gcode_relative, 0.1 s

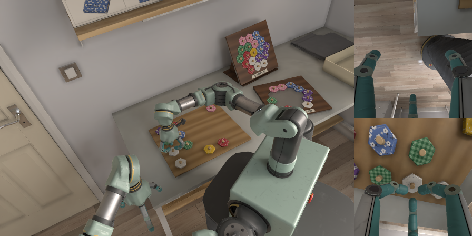R 524 -67 844, 0 0 -100, -75 66 0, 23, tips 0 -19 133, 17 10 133, -17 10 132. L 375 254 958, 0 0 -100, 0 -100 0, 142, tips 0 82 147, 71 -41 147, -71 -41 147. Base. Camera -57 435 1781, 51 -50 -70, -78 -61 -14

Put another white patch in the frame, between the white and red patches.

T1 G91 G1 X-0.2 Y0.1 Z-5.1 A0.0 B0.0 C0.0 S23.0
